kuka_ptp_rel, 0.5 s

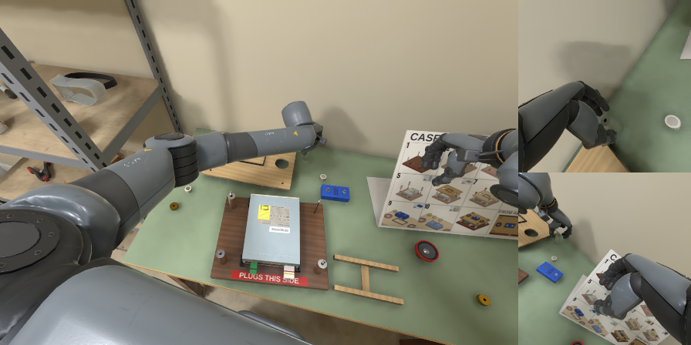R joints 46 89 -54 131 59 -55 52, 543 -238 1083, -2 -1 -100, 98 22 -2, 30, tips 17 24 123, 26 70 124, 6 70 125, -13 40 67. L joints 56 25 -66 62 40 -45 40, 718 49 885, -1 1 -100, -95 30 1, 38, tips 17 -19 123, 26 -73 124, 6 -74 125, -13 -40 67. Torso joints 748. Base. Camera 121 24 1494, 56 20 -80, 34 -94 0

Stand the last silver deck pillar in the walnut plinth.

R: PTP_REL {A1 -0.01, A2 -0.07, A3 -0.03, A4 -0.13, A5 0.01, A6 0.04, A7 -0.08}
R: GRIP(30.1)
L: PTP_REL {A1 -0.72, A2 -2.41, A3 -0.72, A4 -4.44, A5 -0.52, A6 2.88, A7 -0.63}
